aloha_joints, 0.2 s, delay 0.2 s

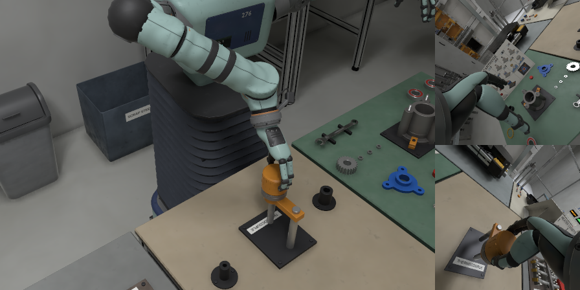R joints 128 60 -120 112 -128 65 -99, 551 -169 181, 1 0 -100, 98 -20 1, 55, tips 13 7 105, 18 74 105, 4 75 106. L joints -8 95 58 121 132 -110 70, 372 389 351, 0 0 -100, -100 0 0, 81, tips 13 10 103, 18 -89 104, 3 -90 105. Torso joints 211. Base. Camera 1123 -684 925, -64 40 -66, 53 85 1
[-0.147, 1.664, 1.020, 2.117, 2.302, -1.922, 1.219, 1.00, 0.013, 0.010, 0.103, 0.018, -0.089, 0.104, 0.003, -0.090, 0.105, 2.228, 1.039, -2.100, 1.955, -2.234, 1.130, -1.731, 0.68, 0.013, 0.007, 0.105, 0.018, 0.074, 0.105, 0.004, 0.075, 0.106, 0.211, 0.000, 0.000, 0.000]

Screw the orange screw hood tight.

[-0.147, 1.665, 1.019, 2.116, 2.301, -1.922, 1.218, 1.00, 0.013, 0.010, 0.103, 0.018, -0.089, 0.104, 0.003, -0.090, 0.105, 2.232, 0.997, -2.099, 1.923, -2.211, 1.211, -1.665, 0.44, 0.015, 0.038, 0.098, 0.017, 0.052, 0.103, 0.004, 0.064, 0.104, 0.211, 0.000, 0.000, 0.000]
